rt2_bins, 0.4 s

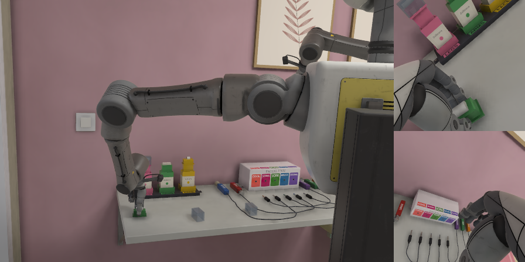R 611 93 455, 0 0 -100, 100 0 0, 104, tips 9 -10 133, 25 112 135, 7 113 135, -11 113 131. L 464 668 24, -1 0 -100, -95 -31 1, 18, tips 16 -33 134, 26 -68 135, 7 -68 135, -11 -44 69. Camera -765 304 563, 98 12 -17, 13 -99 5

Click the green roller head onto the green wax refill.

0 128 128 128 128 128 128 0 128 128 128 128 128 128 128 128 128 128 128 128 161 122 161 128 128 131 248 128 124 125 127 133 126 128 132 126 128 128 125
